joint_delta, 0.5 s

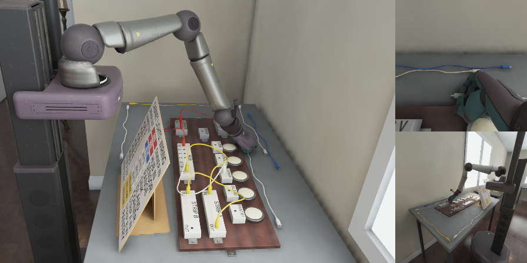R joints -31 85 -18 75 -28 -22 97, 632 243 802, 2 55 -83, 94 -30 -17, 1, tips 18 35 106, 18 58 109, 6 43 74, -10 40 66, -22 39 60. Torso joints 852. Base. Camera 265 -984 1510, 12 88 -46, 99 -10 6

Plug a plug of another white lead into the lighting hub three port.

R498504499497504500499499t500505497i501492496m500500495r500500495l501500496 B500500500
